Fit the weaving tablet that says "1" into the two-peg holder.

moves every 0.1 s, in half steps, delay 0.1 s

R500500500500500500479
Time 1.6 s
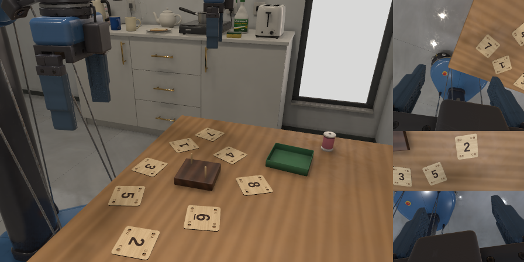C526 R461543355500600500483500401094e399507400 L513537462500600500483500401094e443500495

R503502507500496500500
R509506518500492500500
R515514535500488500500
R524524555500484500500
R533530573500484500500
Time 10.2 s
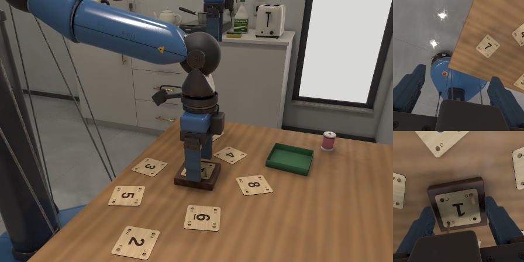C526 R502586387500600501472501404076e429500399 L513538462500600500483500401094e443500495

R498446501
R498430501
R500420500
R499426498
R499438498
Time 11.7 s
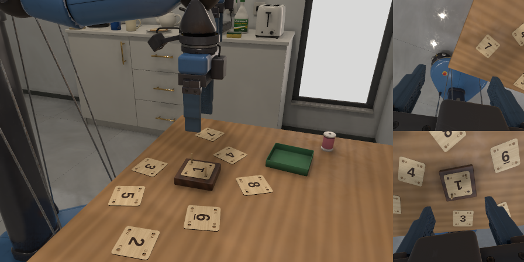C526 R502560387500600501472501404076e423502400 L513538462500600500483500401094e443500495

hold
hold
hold
hold
hold
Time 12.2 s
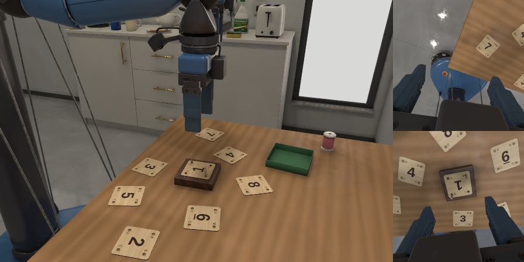C526 R502560387500600501472501404076e423502400 L513538462500600500483500401094e443500495

done
